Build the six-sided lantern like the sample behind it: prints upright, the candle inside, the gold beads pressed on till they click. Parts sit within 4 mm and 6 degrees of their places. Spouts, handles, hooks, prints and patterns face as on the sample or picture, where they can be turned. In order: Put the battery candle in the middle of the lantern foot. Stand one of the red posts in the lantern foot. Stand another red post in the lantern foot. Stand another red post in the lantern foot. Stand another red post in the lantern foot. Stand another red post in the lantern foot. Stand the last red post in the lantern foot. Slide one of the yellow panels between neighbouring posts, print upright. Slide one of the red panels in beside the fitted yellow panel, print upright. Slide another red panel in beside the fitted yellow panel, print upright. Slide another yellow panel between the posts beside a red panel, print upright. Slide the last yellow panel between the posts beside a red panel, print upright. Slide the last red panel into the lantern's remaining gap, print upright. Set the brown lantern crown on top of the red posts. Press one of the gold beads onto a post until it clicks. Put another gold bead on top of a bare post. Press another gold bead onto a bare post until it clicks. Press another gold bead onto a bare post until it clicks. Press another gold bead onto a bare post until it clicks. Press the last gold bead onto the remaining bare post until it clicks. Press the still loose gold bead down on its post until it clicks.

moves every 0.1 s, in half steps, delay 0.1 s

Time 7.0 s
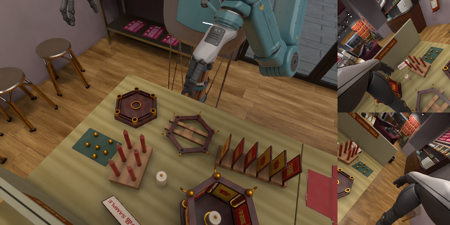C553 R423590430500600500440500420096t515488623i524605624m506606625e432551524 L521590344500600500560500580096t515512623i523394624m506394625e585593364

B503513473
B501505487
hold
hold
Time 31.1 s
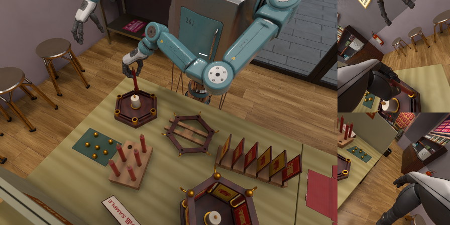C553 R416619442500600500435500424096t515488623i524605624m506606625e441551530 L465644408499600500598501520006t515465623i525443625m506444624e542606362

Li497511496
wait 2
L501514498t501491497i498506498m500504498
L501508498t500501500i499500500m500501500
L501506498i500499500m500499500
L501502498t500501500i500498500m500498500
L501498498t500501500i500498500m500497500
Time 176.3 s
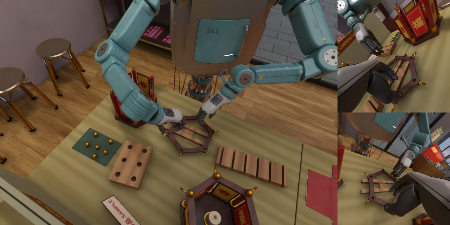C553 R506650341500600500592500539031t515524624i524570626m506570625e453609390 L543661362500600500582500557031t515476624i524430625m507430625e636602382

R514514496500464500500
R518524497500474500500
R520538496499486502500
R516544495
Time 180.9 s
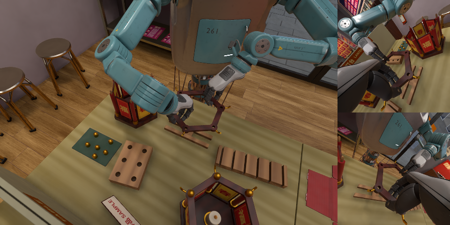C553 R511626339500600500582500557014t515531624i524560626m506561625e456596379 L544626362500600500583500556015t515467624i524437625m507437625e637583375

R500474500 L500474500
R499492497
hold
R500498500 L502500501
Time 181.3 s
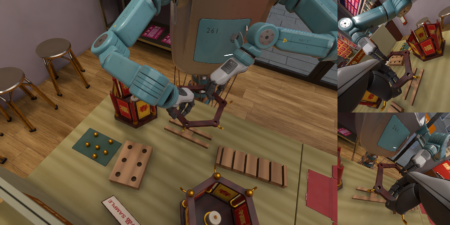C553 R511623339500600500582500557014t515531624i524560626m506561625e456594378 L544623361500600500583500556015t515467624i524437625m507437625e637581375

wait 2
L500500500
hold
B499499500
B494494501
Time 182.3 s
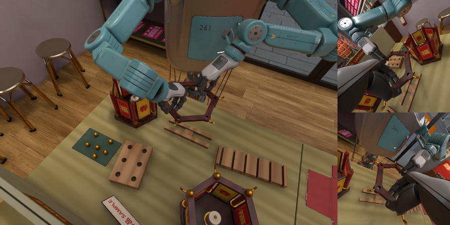C553 R500623348500600500582500557014t515531624i524560626m506561625e445594387 L532623370500600501582500557015t515467624i524437625m507437625e626581384

B464459502
B468464502
B475472502
R503500497 B485482501
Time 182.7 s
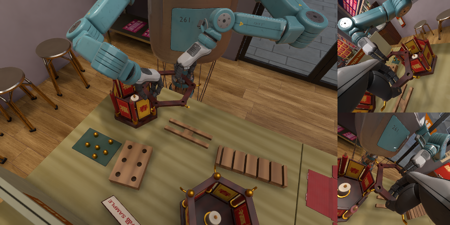C553 R483623361501600500582499558014t515531624i524560626m506561625e428594399 L515622384500600500582500557015t515467624i524437625m507437625e609581398

hold
hold
hold
hold
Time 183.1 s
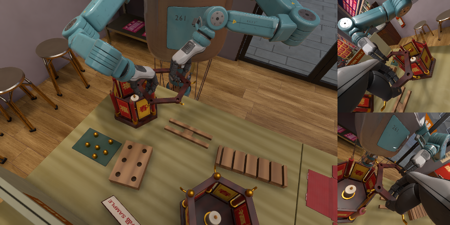C553 R483623361500600500581500558014t515531624i524560626m506561625e427594400 L515623384500600500582500557015t515467624i524437625m507437625e608581399

hold
hold
Rt501505499
hold
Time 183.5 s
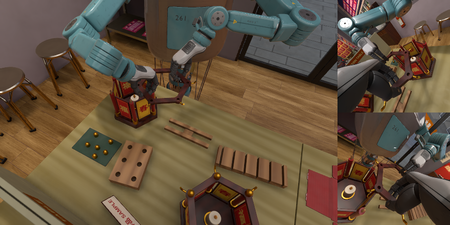C553 R482623362500600500581500558014t515531624i524560626m506561625e427594400 L515623384500600500582500557015t515467624i524437625m507437625e608581399

hold
R496484501 L496484501
R492472504e487480500 L493472502
R482476511500506500500e472476510 L489476503500506500500
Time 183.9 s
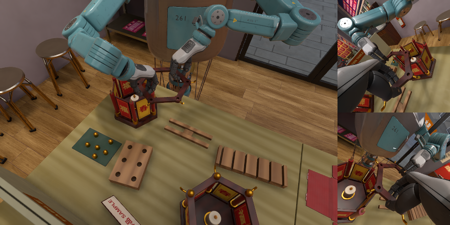C553 R481620362501600500582500558014t515531624i524560626m506561625e426592400 L514620385500600500582500557015t515467624i524437625m507437625e607579398

R471490518500514500500e458486524 L482488503500514500500
R458498524500520500500 L472498503500520500500
R448504529500522500500 L463506505500522500500
R445508532500522500500 L460508506500522500500
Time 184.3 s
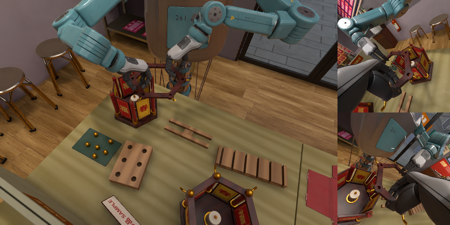C553 R473619367500600500588500547014t515531624i524560626m506561625e415590407 L508619385500600500589500546015t515467624i524437625m507437625e602578397

R445508532500522500500 L460508506500522500500
R447508533500522500500 L458506505500522500500
R447508533502522501500 L459508503500522500500
R447508533503524499500 L457508503499524502500
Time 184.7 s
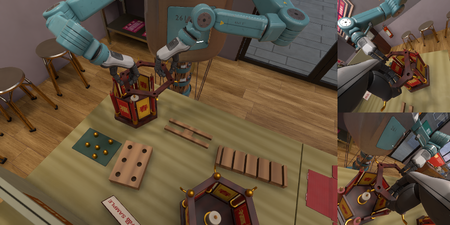C553 R462621374500600500595500532015t516531624i524560626m506561625e403588420 L499621386500600501595500531015t515467624i524437625m507437625e594579396

R447506533501524498500 L457506503499524502500
R449506534500522500500 L457506503500522500500
R451508532500520500500 L459508503500522500500
R461510527500518500500 L468510502500518500500
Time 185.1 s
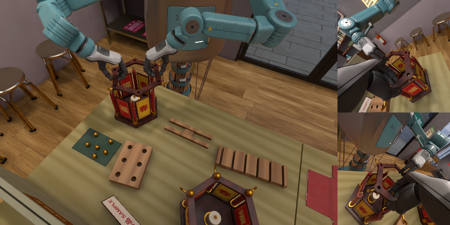C553 R451622381501600500599499515014t516531624i524560626m506561625e394581435 L490622387500600501599500514015t515467624i524437625m507437625e585581395

R472514520500516500500 L477514501500514500500
R483524513 L485524499500508500500
R490532505 L491530501t501495499
R496522501 L497522501
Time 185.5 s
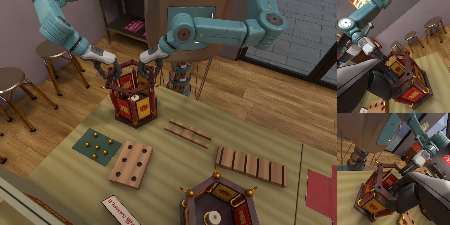C553 R447627384501600500600499508014t516531624i524560626m506561625e391577442 L486627387500600501600500507015t515467624i524437625m507437625e581583396

hold
R500500500
hold
L501500498
hold
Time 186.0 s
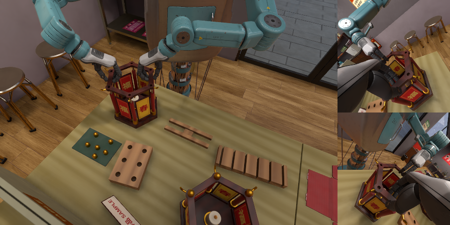C553 R447628384501600500600499508014t516531624i524560626m506561625e391577441 L486628387500600501600500507015t515467624i524437625m507437625e581584396

hold
hold
R502504501502502501500 L503504499502502501500
R502510501 L505510497
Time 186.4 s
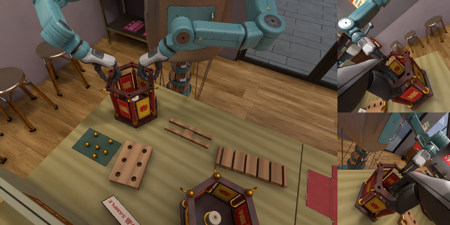C553 R447629384501600500600499508014t516531624i524560626m506561625e391577441 L486629387500600501600500507015t515467624i524437625m507437625e581584396

R502516501502502501500 L503516497502502501500
R500518500 L503518499
R500520500 L500520500e502504501
R500520500 L500520500
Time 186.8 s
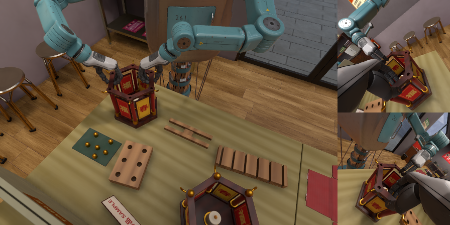C553 R447632384500600501600500507014t516531624i524560626m506561625e392579441 L486632386500600502600500506014t515467624i524437625m507437625e581586396

R500518500 L502518501
R500514500 L502516501
R500508500
L501504498
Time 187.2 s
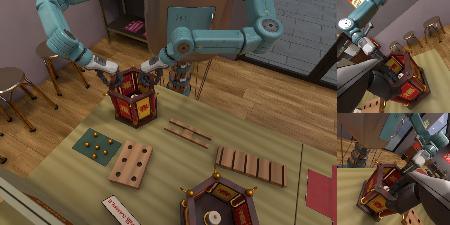C553 R447635384500600501600499507014t516531624i524560626m506561625e392580441 L486635386499600502600500506014t515467624i524437625m507437625e582587397

R498502499
L500502500
hold
hold
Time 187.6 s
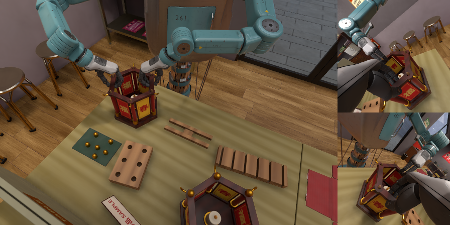C553 R447636384500600501600499507014t516531624i524560626m506561625e392580441 L486635386499600502600500506014t515467624i524437625m507437625e581588397

hold
R500500500t501504499i500497499m500499500 Lt500497499i499503499m500503499
Rt500501500i500499500 L500500500t500499500i500501500m500501500
Rt500499500i500501500m500501500 Lt500501500i500499500m500499500
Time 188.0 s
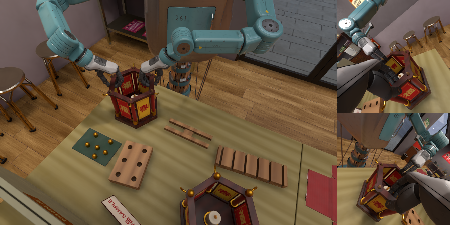C553 R447635384500600501600500507015t516531624i524561626m506561626e392580441 L486635386500600502600500506015t515468625i524437625m507437625e581587397

Rt500498500i500501500m500501500 Lt500501500i500498500m500498500
R500500500t500498500i500502500m500502500 Lt500502500i500498500m500498500
R500496500t500497500i500503500m500503500 L500496500t500503500i500497500m500497500
R500482500t500494500i499508500m500506500 L500482500t500507500i500494500m500494500
R499466497t500496500m500506500 L504464499i500496500m500496500
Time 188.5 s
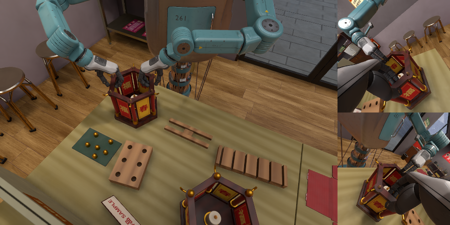C553 R447635384500600501600500507021t515528624i524564626m506564626e392579441 L486635386500600502600500506021t515470625i524434625m507434625e581587396

R495446490i500505499 L523450501
R489436477500502500500i500501499 L545446504
R480452460500510500500 L574462506
R472476444500520500500 L597482507
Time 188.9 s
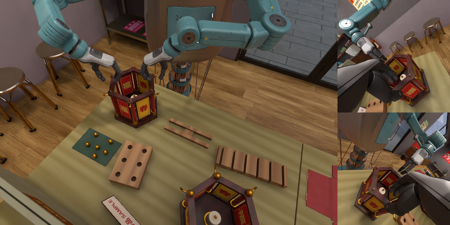C553 R445623380500600501600500505030t515525624i524570625m506569626e392579439 L493625387499600501600500506030t515475625i524431625m507431625e591582396

R463496429499526502500 L606492505500500500500e602494517
R456512418499530502500 L608494506e603492526
R454526415499530502500 L607496508e601494533
R457536419497530501500 L607496508501500498500
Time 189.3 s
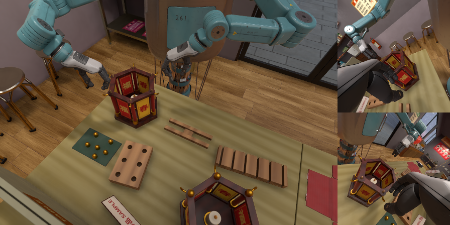C553 R437623365500600501599500486030t515524624i524569625m506569626e396584431 L516623388499600501600501506030t515475625i524431625m507431625e613581401

R463552429497526501500 L607494508
R469568441499520502500 L607494508
R478584459499510502500 L607496508
R487592475 L606496505500500500500
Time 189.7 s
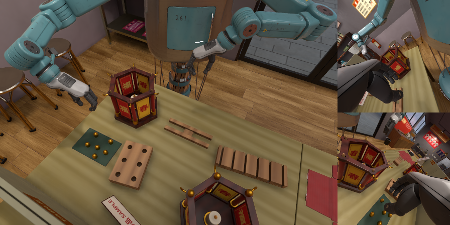C553 R430635350500600501595500469030t515524624i524569625m506569626e402591424 L538621390500600501600500506030t515475625i524431625m507431625e633581413

R494596487 L604494505
R497590495 L597494507
R500570500 L576496506e543484554
R499546502 L549498504
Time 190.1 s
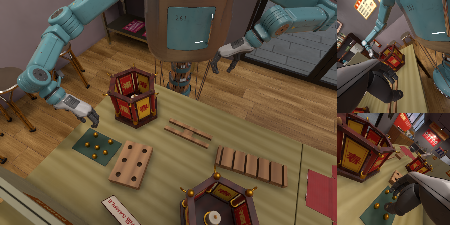C553 R428655348500600500595500469030t515524624i524569625m506569626e407598421 L560620392499600500600501506030t515475625i524431625m507431625e646579428

R499524502 L523498499499502497500
R500508500
L501500498
hold
